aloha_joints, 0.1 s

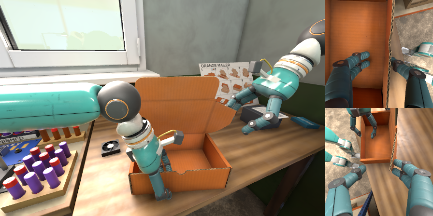R joints 58 40 -24 81 85 -95 24, 514 -135 156, -13 55 -82, 97 22 0, 60, tips 0 -38 145, 12 40 147, -12 38 147. L joints 55 42 -60 108 55 -70 84, 410 41 23, 11 -34 -93, -97 -24 -3, 42, tips 0 30 145, 12 -29 147, -12 -28 146. Torso joints 458. Base. Head 9 24. Camera 196 15 319, 90 15 -40, 16 -99 0
[0.968, 0.729, -1.043, 1.890, 0.968, -1.213, 1.469, 0.33, 0.000, 0.030, 0.145, 0.012, -0.029, 0.147, -0.012, -0.028, 0.146, 1.015, 0.697, -0.413, 1.419, 1.487, -1.661, 0.414, 0.47, 0.000, -0.038, 0.145, 0.012, 0.040, 0.147, -0.012, 0.038, 0.147, 0.458, 0.000, 0.000, 0.000, 0.163, 0.413]

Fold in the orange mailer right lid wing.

[0.961, 0.719, -1.048, 1.848, 0.995, -1.190, 1.433, 0.41, 0.000, 0.030, 0.145, 0.012, -0.029, 0.147, -0.012, -0.048, 0.150, 0.990, 0.677, -0.425, 1.521, 1.475, -1.649, 0.502, 0.46, 0.000, -0.037, 0.145, 0.012, 0.037, 0.147, -0.012, 0.037, 0.147, 0.457, 0.000, 0.000, 0.000, 0.163, 0.413]
